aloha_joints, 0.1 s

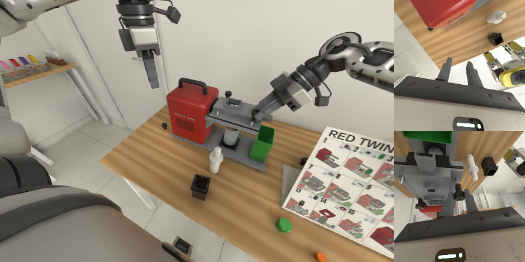R joints 96 20 -92 67 -52 77 112, 501 8 260, -22 54 -81, -93 -37 0, 24. L joints 132 63 -108 107 -67 104 4, 380 300 356, 0 0 -100, -64 -76 0, 34. Torso joints 437. Base. Head 26 45. Camera 113 36 513, 64 31 -71, 44 -90 0
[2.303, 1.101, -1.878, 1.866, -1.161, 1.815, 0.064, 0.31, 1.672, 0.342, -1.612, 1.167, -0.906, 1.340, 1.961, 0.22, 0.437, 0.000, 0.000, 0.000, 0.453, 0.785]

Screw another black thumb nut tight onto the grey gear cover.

[2.303, 1.100, -1.878, 1.866, -1.161, 1.815, 0.064, 0.31, 1.666, 0.344, -1.609, 1.166, -0.902, 1.339, 1.956, 0.13, 0.437, 0.000, 0.000, 0.000, 0.451, 0.785]
